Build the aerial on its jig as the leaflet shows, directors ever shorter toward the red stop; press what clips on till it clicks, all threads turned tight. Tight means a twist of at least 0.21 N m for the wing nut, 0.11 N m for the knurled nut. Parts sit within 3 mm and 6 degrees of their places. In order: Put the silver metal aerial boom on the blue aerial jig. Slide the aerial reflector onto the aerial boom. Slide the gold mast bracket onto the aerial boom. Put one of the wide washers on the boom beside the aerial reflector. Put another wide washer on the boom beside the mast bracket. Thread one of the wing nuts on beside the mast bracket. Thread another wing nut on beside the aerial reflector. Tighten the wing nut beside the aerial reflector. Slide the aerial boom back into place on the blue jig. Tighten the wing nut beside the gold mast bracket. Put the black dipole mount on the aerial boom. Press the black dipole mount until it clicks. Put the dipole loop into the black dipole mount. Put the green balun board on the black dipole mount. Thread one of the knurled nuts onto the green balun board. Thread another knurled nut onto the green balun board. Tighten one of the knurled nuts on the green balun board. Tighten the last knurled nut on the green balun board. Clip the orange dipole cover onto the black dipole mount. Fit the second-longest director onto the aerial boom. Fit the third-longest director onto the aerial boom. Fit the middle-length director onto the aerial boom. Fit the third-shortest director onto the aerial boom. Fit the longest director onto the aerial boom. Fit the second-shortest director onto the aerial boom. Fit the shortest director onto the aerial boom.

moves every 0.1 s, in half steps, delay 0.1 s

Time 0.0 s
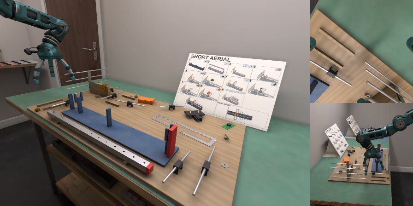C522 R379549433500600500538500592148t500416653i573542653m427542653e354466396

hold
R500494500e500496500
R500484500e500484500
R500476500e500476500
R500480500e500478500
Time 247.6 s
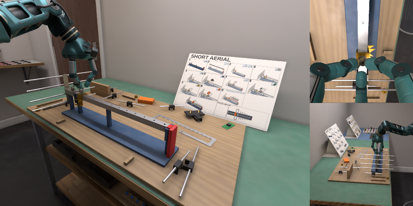C522 R432541389500600499417499445015t500485652i513508652m486508653e411496315

R500528500500482500500
R500526496501544502500
R502510496501594502500
R504502495500618500500
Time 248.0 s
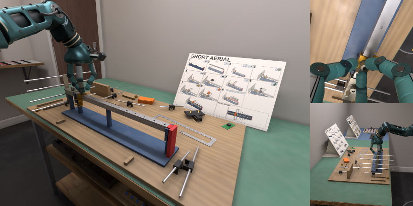C522 R433545390500600499428499431015t500485652i513508652m486508653e411497313

R501500494499624498500
R499500494499624498500m502499499
R499500494499616498500
R500500496497576499500
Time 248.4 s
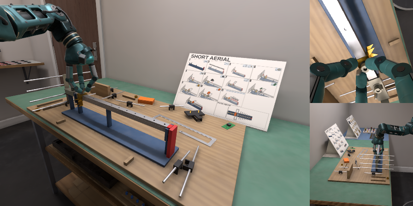C522 R433546388500600501400499509016t500485652i514508652m486508653e410491324

R499498498497532499500
Ri499499500m502499499
hold
R500498500500498500500m503498499
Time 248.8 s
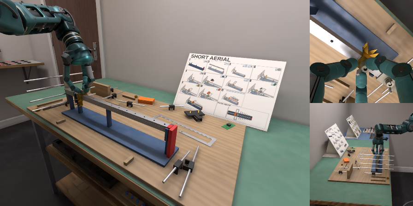C522 R433545388500600500409500542016t500485652i514508652m486508653e411486329

R500484500500492500500i498499500
R499472503500480500500
R495476508501444502500
R491492508501406502500m501500500
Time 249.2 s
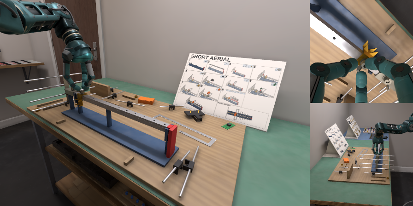C522 R433542388500600500407500536013t500485652i513507653m487507652e411487329

R487500506500388500500i501500500m499501500
R488500503500384500500
R487500499500384500500
R492502495502390499500
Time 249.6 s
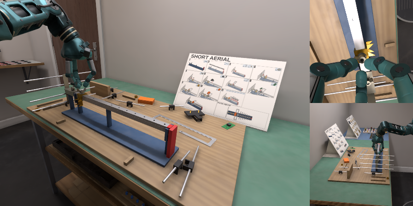C522 R430541389499600499411499454013t500485652i513507652m487507652e410496316

R497516495502430499500
R499530498503482501500
R501526502501544502500
R501510506500594500500
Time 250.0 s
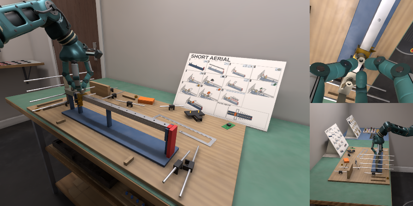C522 R429545389500600500433500426014t500485652i513507653m487507652e410498312

R503502508500618500500
R504502507499624498500
R507502503500624500500
R507498503500614500500
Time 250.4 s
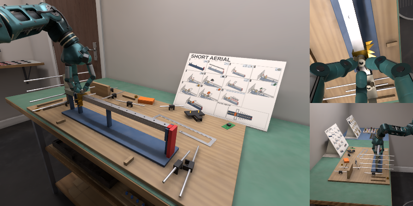C522 R430546390500600500400500499015t500484652i514508653m487507652e409489326

R506482501497566499500
R502470499497508499500t500501501i498499499
R496476493500448500500
R494490487501406502500
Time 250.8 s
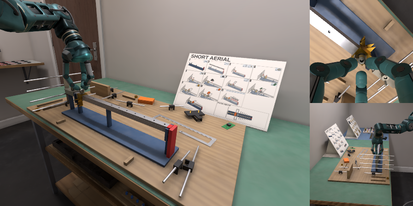C522 R431543391500600500407500536015t500484652i514508653m487507652e410485331

R498498482500386500500
R504498483502382499500t500500499i501500500
R507500489502382499500
R510504494500390500500
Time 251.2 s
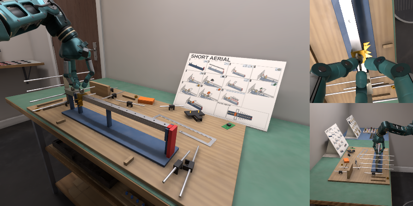C522 R430541387500600499407499464013t500485653i513507652m487507652e410495317

R508516497500430500500
R504528500502482499500
R497526499500544500500
R493512500500594500500
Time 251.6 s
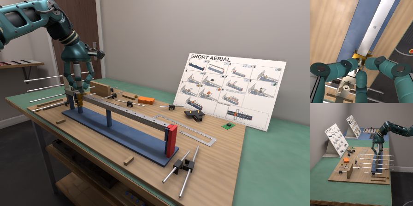C522 R432544387500600500436500423014t500485652i513508652m487507652e411499309

R491502501500618500500
R492502503500624500500t500501500m500500501
R493502504499626498500
R494498506499616498500m499500501
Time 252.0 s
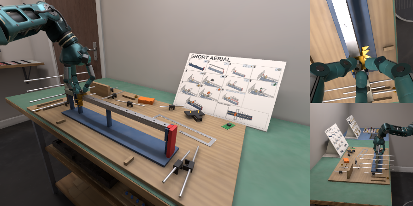C522 R430546387499600501400499498015t500483653i513508652m487507652e409492323

R498482504497568499500
R503470501497510499500t500503499
R507474500500450500500
R511490498500408500500
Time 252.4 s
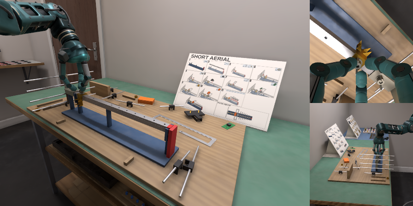C522 R430542388500600500405500531015t500485653i513508652m486508653e409489326

R513498501500388500500t500499500
R513500509500384500500t500499500
R507500512500382500500
R503504512502390499500
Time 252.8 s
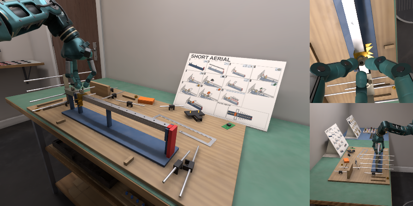C522 R432541388499600500407499464015t500485652i513508652m486508653e410495318

R501516506502430499500
R500530500502482499500
R500526496501544502500
R501510494501594502500
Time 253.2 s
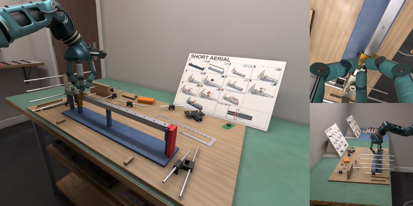C522 R432545390500600500433500425015t500485652i513508652m486508653e411497313

R504502495500618500500
R501500494499624498500m501499499
R499500494499626498500m502499499
R499500494499618498500
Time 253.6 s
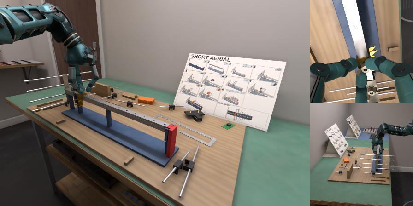C522 R433546388500600500400500498016t500485652i514508652m485508653e410491324

R500498496497576499500i499499500m502499499
R499498498498530501500
hold
Rm503498498
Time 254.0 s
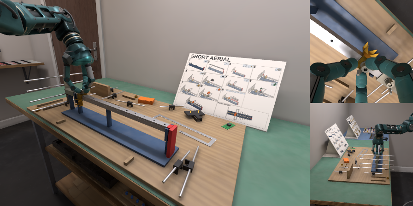C522 R433546388500600500409500541016t500485652i514508653m486508653e411486329

R500496500
R498484501500494500500
R499470503500480500500i498499500
R495476508500442500500m503498499
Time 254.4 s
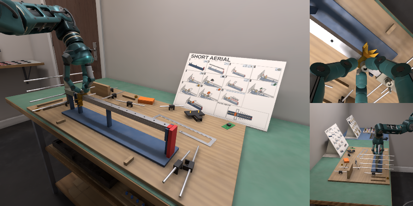C522 R433544388500600500408500540015t500485652i514508653m486508652e411486329

R491490508500406500500m500500501
R489500505500388500500i501500500m499501501
R488500503502384499500
R489500497502384499500
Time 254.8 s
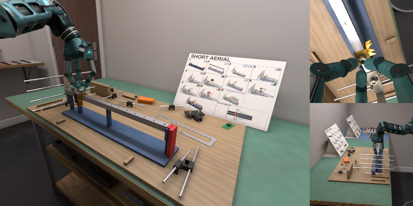C522 R431541389499600499404499474013t500485652i513507653m488507652e410494318

R491504494502390499500
R495518496502430499500
R499530498500480500500
R502524503499544503500
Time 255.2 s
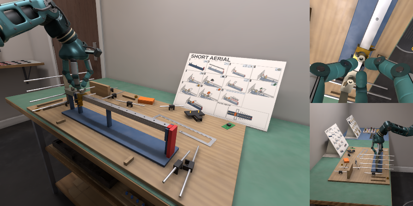C522 R429543389501600500437500422014t500485652i513508653m487507652e411498311

R501510506501594502500
R503502508500620500500
R506502506499624498500
R508502505499624498500
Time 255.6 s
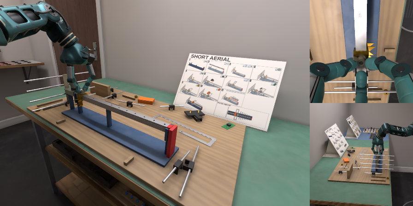C522 R430546390499600500406499466015t500484652i514508653m487507652e409494318

R507498503499614498500
R504482500499566498500t500501500i498499499
R501470497500508500500
R496476493501448502500t500501500
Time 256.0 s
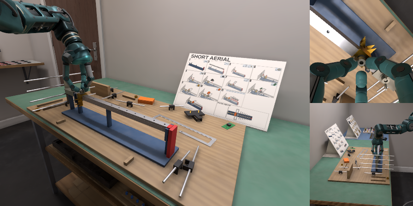C522 R431545390500600500407500538015t500484653i514508653m487507652e410485331

R494490487498406501500
R498498485500386500500
R503498486500384500500i501500500
R509500487500384500500
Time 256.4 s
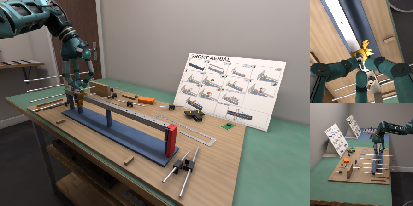C522 R430541388499600500404499473013t500485652i513507652m487507652e410495317

R512504493502390499500
R510518496502430499500
R503528498502480499500
R496524498501544502500
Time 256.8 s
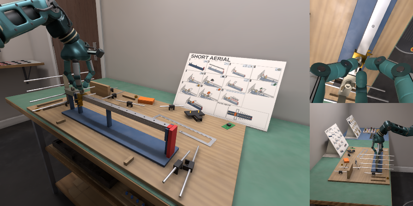C522 R432544387500600499437500422014t500485652i513508652m487507652e411499309

R493510500501594502500
R490502504500620500500
R490502504499624498500
R493502504499624498500
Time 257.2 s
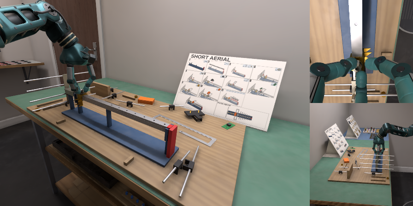C522 R431546387499600500403499476015t500484653i513508652m487507652e409494319

R496498505497616499500m499501501
R498484504497568499500t500502499
R501470502497510499500
R507474500498450501500t500502499
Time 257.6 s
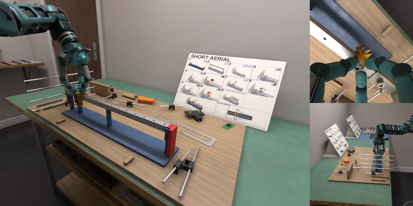C522 R430544387500600500407500537016t500484653i513508652m486508653e409488328

R512490500498408501500
R514500500500388500500
R511500507502382499500t500499500m501500499
R507500512502382499500
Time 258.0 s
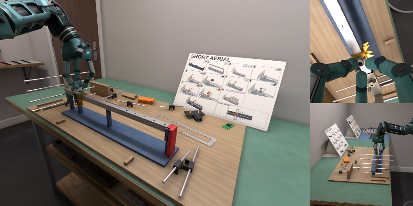C522 R432541388500600499404499474015t500485652i513508652m486508653e410495318

R503502512500392500500
R500516507501430502500
R501530502503480501500
R502526496501544502500
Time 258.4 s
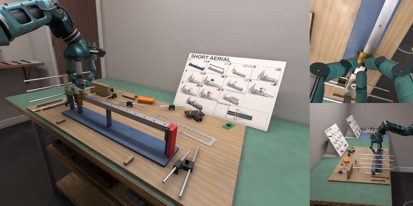C522 R432543390500600499436499423015t500484652i513508652m487508652e412497313

R501510494500594500500
R501502494500618500500
R501502494499624498500
R500500493499624498500
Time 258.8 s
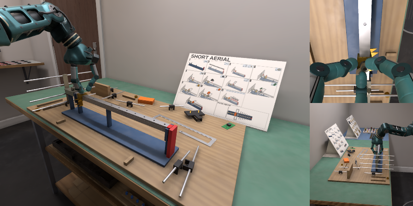C522 R433546389499600500406499466015t500484652i514508652m486508652e411495318

R499500494499616498500m501499500
R498500497499576498500i499499500
R499498498
R500500500498506501500m502499500
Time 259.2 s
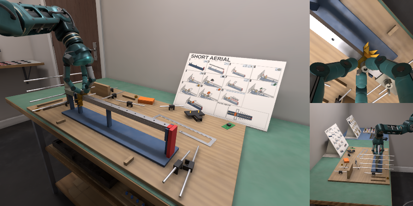C522 R433546388501600501408500539016t500484652i514508652m486508653e411487329

R500500500
Ri498499500
R500498500500498500500
R498484501500492500500m503498499
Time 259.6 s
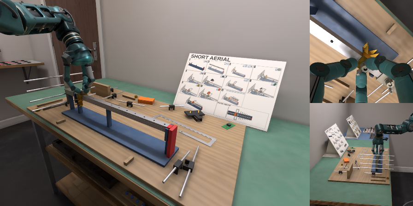C522 R433546388500600500409500541016t500484652i514508653m486508653e411486329

R499472503500480500500
R495476508500444500500m503498498
R492492510498406501500m501500499
R488500507500386500500i500500499m499501500
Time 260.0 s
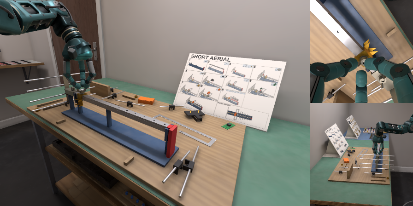C522 R432542389500600499400500504012t500484652i512507653m489507652e410490325

R488500503500384500500i501500500
R488500496500384500500
R491502494503392501500
R495516496503430501500
